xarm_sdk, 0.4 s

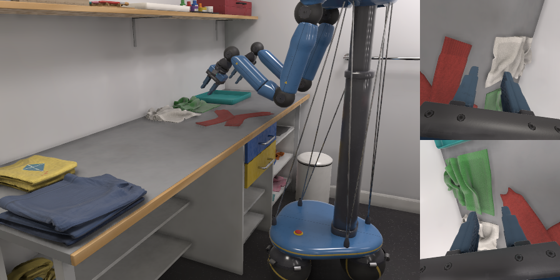R 585 -187 989, 62 3 -79, -78 -6 -62, 38. L 569 193 986, 62 -3 -78, 78 -7 62, 38. Base. Camera -278 1806 1273, 44 -85 -29, -89 -45 -2
right.set_servo_cartesian([585.5, -187.4, 989.5, -141.8, -0.6, -86.4])
right.set_gripper_position(345)
left.set_servo_cartesian([569.3, 193.3, 986.0, 141.6, -1.1, 85.9])
left.set_gripper_position(347)
base.move(0.0, 0.0, 0.0)

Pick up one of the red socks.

right.set_servo_cartesian([614.7, -154.6, 937.7, -156.1, -0.7, -82.8])
right.set_gripper_position(318)
left.set_servo_cartesian([586.0, 185.3, 933.5, 155.9, -1.1, 81.1])
left.set_gripper_position(320)
base.move(-0.1, 0.0, 0.0)
